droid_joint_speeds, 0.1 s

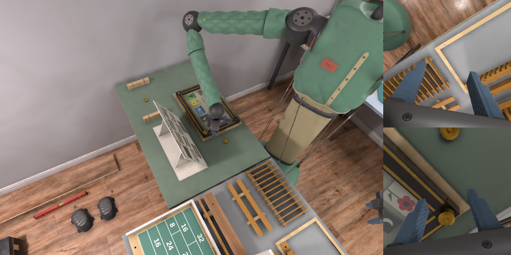R joints 62 73 -108 124 54 -60 114, 459 -390 85, -1 0 -100, 78 63 -1, 54. L joints 20 78 -32 134 74 -90 -17, 503 409 334, 0 0 -100, 92 39 0, 58. Torso joints 940. Base. Camera 1136 1 1267, -43 -36 -83, -65 76 1

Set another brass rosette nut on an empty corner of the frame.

[-0.10, -0.33, -0.14, 0.11, -0.35, -0.09, -0.59, 0.51, -0.01, -0.01, -0.01, -0.01, -0.03, 0.01, 0.00, 0.48, 0.014, 0.000, 0.000, 0.00]
